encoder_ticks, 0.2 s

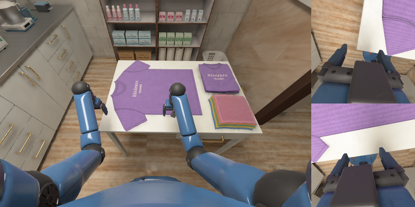R joints -14 18 96 0 -115 14, 519 -106 915, 0 0 -100, 0 -100 0, 94. L joints 18 21 94 0 -115 -18, 524 361 922, 0 0 -100, 0 -100 0, 94. Torso joints 706. Base. Head 0 55. Camera 100 3 1621, 57 0 -82, 0 -100 0
1891,2258,3146,2048,741,2205,94,2252,2285,3121,2048,738,1845,94,706,0,0,2048,2046,2673

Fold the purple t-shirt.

1890,2262,3137,2048,743,2206,94,2252,2289,3112,2048,742,1844,94,706,12,-1,2047,2046,2673
